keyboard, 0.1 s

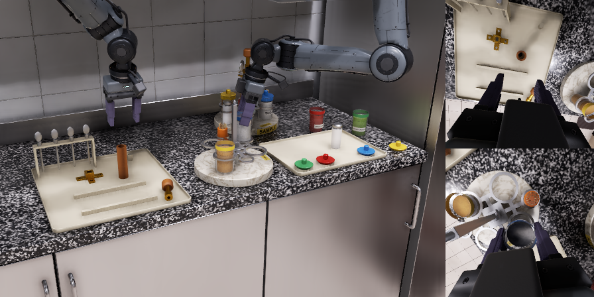R 64 538 1488, -26 97 -3, -12 -1 99, 52. L -264 481 1327, -9 98 19, 90 0 44, 59. Base. Camera 1522, 0 39 92, 100 -1 0

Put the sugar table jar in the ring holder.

R> f4 x10
